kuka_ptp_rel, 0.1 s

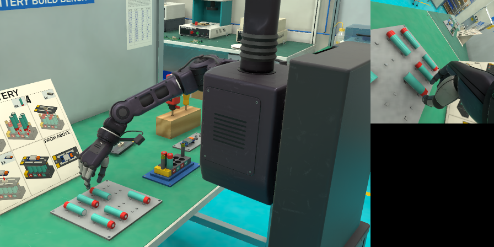R joints 85 27 -110 88 109 -34 -52, 500 19 43, 17 2 -98, -11 99 0, 16, tips 12 20 104, 12 60 105, 6 37 62, -9 34 55, -18 33 50. Torso joints 646. Base. Camera -317 674 605, 58 -74 -35, -78 -62 3

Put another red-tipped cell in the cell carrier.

PTP_REL {A1 -0.42, A2 -0.10, A3 0.01, A4 -0.26, A5 -0.17, A6 0.17, A7 -0.17}
GRIP(14.1)
SET_thumb({thumb_x 0.9, thumb_y 2.1, thumb_z 0.0})
SET_index({index_x 1.0, index_y -2.0, index_z 0.0})
SET_middle({middle_x 0.0, middle_y -0.2, middle_z -1.1})
